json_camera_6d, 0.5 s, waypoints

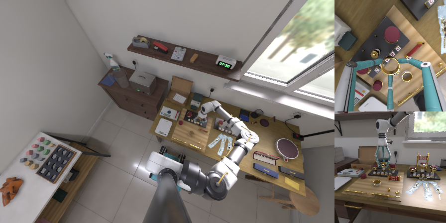R 334 92 1201, 0 43 90, -15 89 -42, 51, tips 0 -32 199, 28 16 199, -27 16 199. Base. Camera 1259, 0 -42 -91
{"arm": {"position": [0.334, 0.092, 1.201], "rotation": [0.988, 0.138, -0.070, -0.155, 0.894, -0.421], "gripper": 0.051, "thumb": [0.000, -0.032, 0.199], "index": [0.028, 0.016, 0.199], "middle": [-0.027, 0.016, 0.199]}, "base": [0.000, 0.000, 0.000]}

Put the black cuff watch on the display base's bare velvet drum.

{"arm": {"position": [0.422, 0.064, 1.206], "rotation": [0.976, 0.194, -0.096, -0.217, 0.886, -0.411], "gripper": 0.036, "thumb": [0.000, -0.023, 0.197], "index": [0.015, 0.008, 0.196], "middle": [-0.014, 0.008, 0.196]}, "base": [0.000, 0.001, 0.000]}
